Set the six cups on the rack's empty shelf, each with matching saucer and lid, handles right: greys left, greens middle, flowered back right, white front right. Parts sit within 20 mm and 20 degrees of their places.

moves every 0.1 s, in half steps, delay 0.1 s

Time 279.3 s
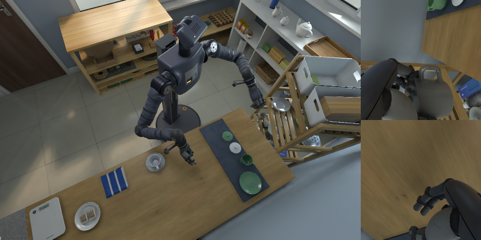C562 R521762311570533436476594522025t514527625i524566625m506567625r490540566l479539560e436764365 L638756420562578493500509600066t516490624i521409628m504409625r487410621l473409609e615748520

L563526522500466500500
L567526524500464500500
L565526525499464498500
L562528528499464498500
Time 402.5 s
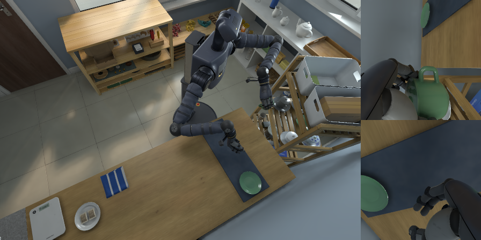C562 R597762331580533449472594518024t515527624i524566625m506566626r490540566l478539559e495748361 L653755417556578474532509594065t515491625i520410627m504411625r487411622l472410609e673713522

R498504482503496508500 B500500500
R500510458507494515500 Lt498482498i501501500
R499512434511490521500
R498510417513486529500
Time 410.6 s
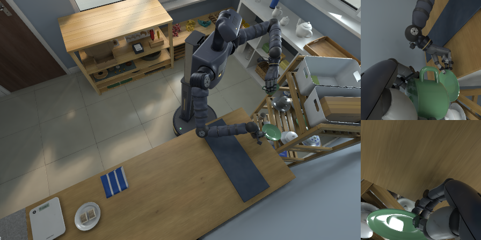C562 R655785375593528525473596493000t515543623i524556624m506558624r490543556l478542551e541768368 L654732434544578456562508578065t515491625i521410628m504411626r487411622l472410609e667700550

R539516563499498498500
R526510545
R512504523502498499500
hold
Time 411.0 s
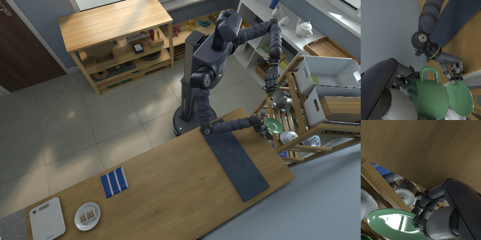C562 R661788385592528526473596492000t515544623i524556624m506558624r490543556l478542551e547770372 L655732434544578456562508578065t515491625i521410628m504411626r487411622l472410609e667700550

hold
hold
R519500512499500498500
R545500526501500497500
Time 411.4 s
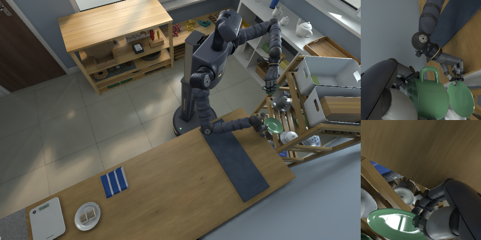C562 R663788386592527527474596492000t516544623i524556624m506558624r490543556l478542551e549770373 L654732434545578456562508578065t515491625i521410628m504411626r487411622l472410609e667700550

R568504538501500494500e563504536
R581514544e571504546
R578532543501500497500
R571548538e558492532
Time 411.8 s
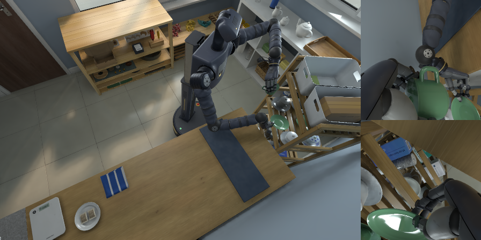C562 R677790394593525527476597493000t516544623i524556624m506558624r490543556l478542551e560771379 L654733434544578456562508578065t515491625i521410628m504411626r487411622l472410609e667700550

R567548536e558472514
R568534533e563458503
R559516527e557460505
R545504519e545472512
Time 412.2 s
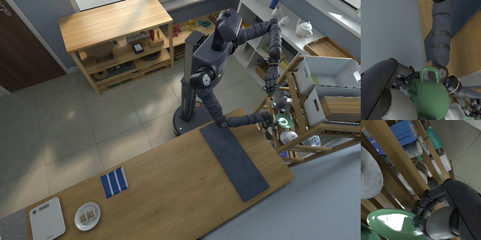C562 R694800403593525527476597493000t516544623i524556624m506558624r490543556l478542551e577764384 L654733434544578456562508578065t515491625i521410628m504411626r487411622l472410609e667700550

R523498511
hold
hold
hold
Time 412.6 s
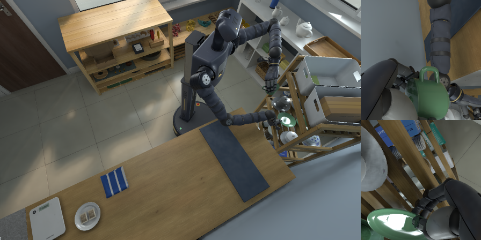C562 R697799404593525527476597493000t516544623i524556624m506558624r490543556l478542551e580762386 L654732434544578456562508578065t515491625i521410628m504411626r487411622l472410609e667700550

R500502500499500506500
R501504502495500515500
R501504502493500523500
R501506502490500530500t504520490i498493498m499495497
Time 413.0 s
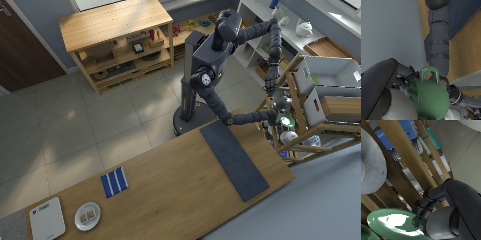C562 R697801404590535526466594490000t516544623i524556624m506558624r490543556l478542551e584758387 L654732434544578456562508578065t515491625i521410628m504411626r487411622l472410609e667700550

R501506502491500534500
R502506503491500534500
R502504503492500526500e546452525
R501502502494500518500t503517491i498490496m500495498
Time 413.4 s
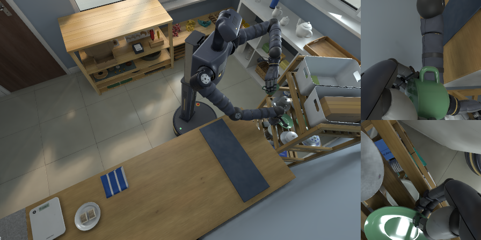C562 R697803405580556524447583484000t516545623i524558625m506558623r490543556l478542551e593751392 L654732434545578456562508578065t515491625i521410628m504411626r487411622l472410609e667700550

R499500498497502511500
hold
R497500499500500500500
hold
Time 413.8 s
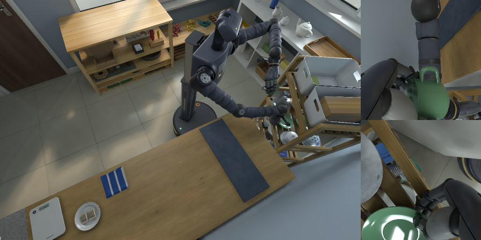C562 R697804404576561522441579483000t516545622i523558625m506558623r490543556l478542551e598746395 L654732434544578456562508578065t515491625i521410628m504411626r487411622l472410609e667699550

hold
Rt502513495i499493498m500496499
Rt501504498i500497499m500499499
Rt500499500i500501500m500501500
Rt500498500i500502500m500502500 Lt499481498i501502500m500514498
Rt500497500i500503500m500503500
Rt500496500i500504500m500504500
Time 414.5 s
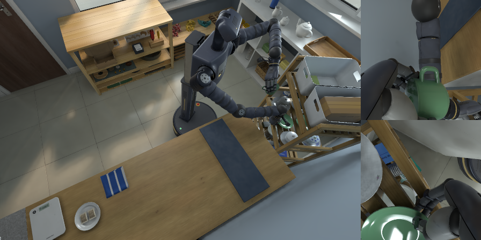C562 R697804404576561522441579483003t516543622i524561625m506561624r490543556l478542551e597746394 L654732434544578456562508578065t515491625i521411628m504411626r487411622l472410609e667699550

Rt500488501i500507500m500508501r500500503l500498503
Rt499488501m500507501r500499504l500499503
R500500500t499490501i500503500m500508502r500498507l501498505
Rm500509502r500499504l501499502
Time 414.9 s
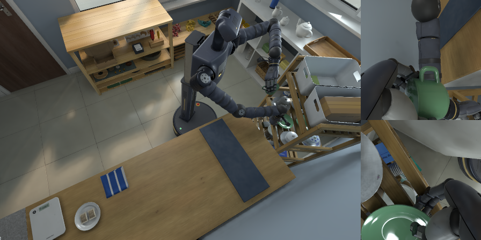C562 R697803405576561522442579483019t515531623i524567625m506565624r490542559l478541553e597746394 L654732434544578456562508578065t515491625i522411628m504411626r487411622l472410609e667699550

Rt500497501i500499500m501509502r500501503l500500502
Rm501509502r500500502l501499503
Rm501510502r500500502
Rl501499503
Rm500511502r500500502
Rr500499501l500500501
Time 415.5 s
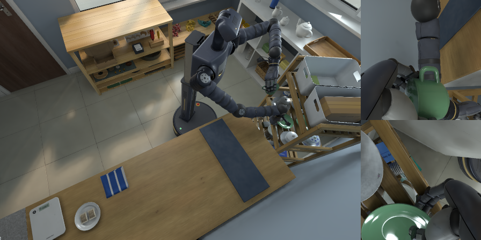C562 R698803405576561522442579483025t515527624i524567625m506568624r490541565l479539559e598746395 L654732434544578456562508578065t515491625i522411628m504411626r487411622l472410609e667699550

R496506498m500511502r500499501
R491506496m500511503
R482506494m500511503e487506475
R473506491501500497500m500511502e476510458
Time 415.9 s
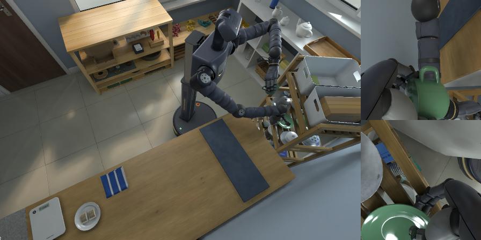C562 R697803405576561522442579483026t515527624i524567625m506569625r490540566l479539559e597746394 L654732434544578456562508578065t515491625i522411628m504411626r487411622l472410609e667699550

R469502488501500494500e461516452
R468488489503500486500
R470468490505498481500m501505501
R473440484505496485500m500495499
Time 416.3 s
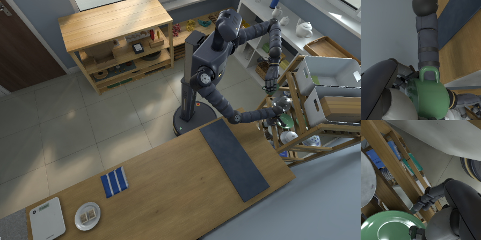C562 R691800402580555523447584484030t515527624i524566625m506579627r490540566l479539559e590749384 L654733434544578456562508578065t515491625i522411628m504411626r487411622l472410609e667700550

R475420475503492493500m500489499 L500500500
R470416462501486497500m500489499 L502508496498492501500
R463420448500484500500m500493499 L508518490498482501500
R454438434500482500500 L514530484500474500500
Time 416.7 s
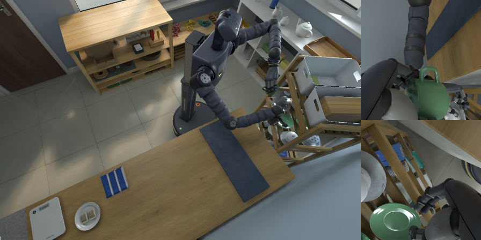C562 R684783396581550530453587482025t515527624i524566625m506568626r490540566l479539559e582747372 L655734433546578457559509580065t515491625i522411628m504411626r487411622l472410609e667700550

R450456427502480499500 L518538480499466498500i499501500
R443476420500480500500 L519540477497462499500
R440488415500482500500 L520540478497462499500
R440486415500482500500 L520540478497462499500
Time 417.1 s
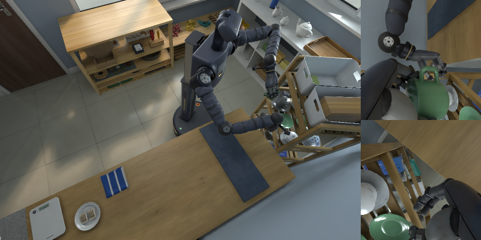C562 R672775379576550541456587475024t515527625i524566625m506567625r490540566l479539559e571742360 L660743429555578470536510593065t515491625i521410628m504411626r487411622l472410609e670704542

R442478418500482500500 L520540478497462499500
R453476435500486500500 L520540478497462499500
R467482455500490500500 L520542478497462499500e507528439
R484490477 L522542479497464499500e503530440
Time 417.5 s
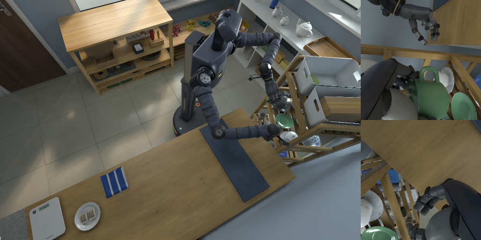C562 R661771364571550550460587471024t515527625i524566625m506567625r490540566l479539559e559738352 L664752425562577486508512599065t515491625i521410628m504411626r487411622l472410609e672713530

L522540479497464499500e499532437
L522540479497462499500
L521540477499462498500
L521540477499464498500
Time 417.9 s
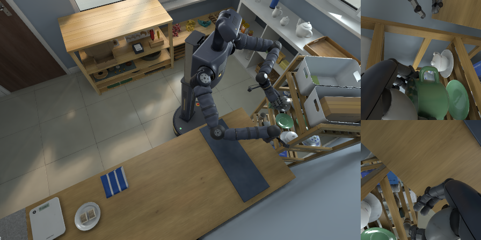C562 R659770362570550551460587470024t515527625i524566625m506567625r490540566l479539559e557737351 L670761421564577503479514597065t515491625i521410628m504411626r487411622l472410609e672720516

L521540477497464499500
L521540477497462499500
L521540480497462499500
L521538480497464499500
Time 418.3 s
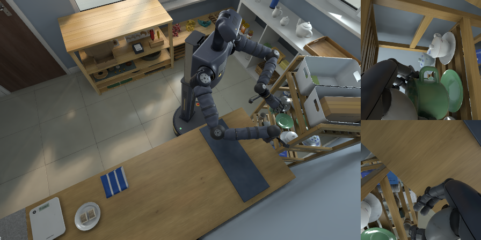C562 R659770362570550551460587470024t515527625i524566625m506567625r490540566l479539559e557737351 L675771416560577520452515586065t515491625i521410628m504411626r487411622l472410609e669727503

L521536477497464499500e477520444
L522536479497462499500t497481498
L521536480497464499500
L516530483499472498500
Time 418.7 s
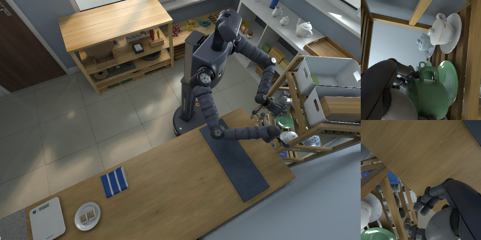C562 R659770362570550551460587470024t515527625i524566625m506567625r490540566l479539559e557737351 L680780413552578535429517569065t515491625i521410628m504411626r487411622l472410609e664733490

L513520490499480498500
L505510497
L500502500500498500500
L500498500
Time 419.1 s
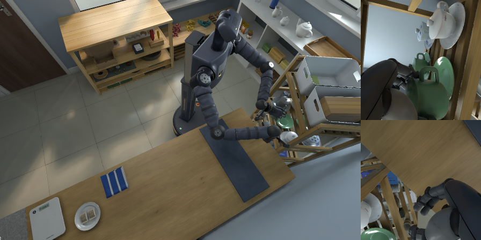C562 R659770362570550551460587470024t515527625i524566625m506567625r490540566l479539559e557737351 L682784411548578541421517559065t515491625i521410628m504411626r487411622l472410609e659737483

hold
hold
L518510498
L538522497
L560534494
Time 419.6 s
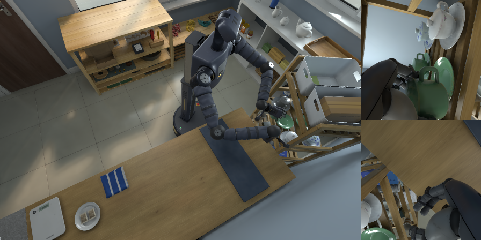C562 R659770362570550551460587470024t515527625i524566625m506567625r490540566l479539559e557737351 L685786410548578541421517559065t515491625i521411628m504411626r487411622l472410609e659738483

L576536493
L583524493497500499500e500496496
L578510494e500490493
L563500496e501490490
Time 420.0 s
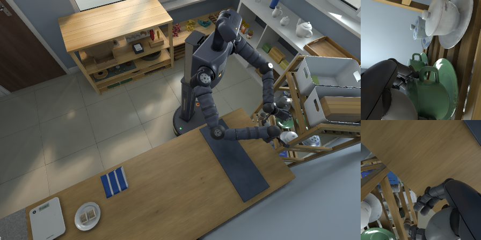C562 R659770362570550551460587470024t515527625i524566625m506567625r490540566l479539559e557737351 L699792409547578541421517559065t515491625i521411628m504411626r487411622l472410609e658738483

L546496498
L524496497
hold
hold
